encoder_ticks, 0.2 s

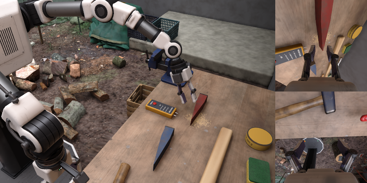R joints 121 0 68 0 -53 0, 679 -248 999, 0 0 -100, 0 -100 0, 96. L joints 105 10 44 20 -35 65, 831 320 965, 49 -16 -86, 87 3 49, 36. Torso joints 704. Camera 1018 -437 1583, -39 69 -61, 86 50 1
3429,2048,2827,2048,1449,2048,96,3243,2159,2549,2278,1655,2790,36,704

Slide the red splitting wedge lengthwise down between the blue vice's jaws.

3429,2048,2828,2048,1449,2048,96,3191,2148,2503,2316,1692,2763,35,704
